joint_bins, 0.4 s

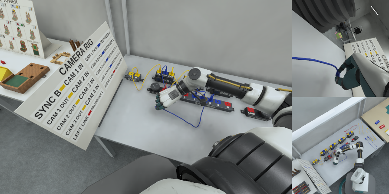R joints -12 75 118 119 -56 -103, 359 -285 853, 37 26 -89, -24 95 18, 4, tips 15 33 124, 16 60 126, 7 45 63, -10 43 56, -22 42 51. Torso joints 311. Base. Head -29 50. Camera 87 -42 1403, 52 -31 -80, -48 -88 3

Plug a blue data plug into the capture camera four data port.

128 129 128 129 128 127 0 128 128 128 128 128 128 128 128 128 128 128 128 128 128 128 128 127 127 128 128 128
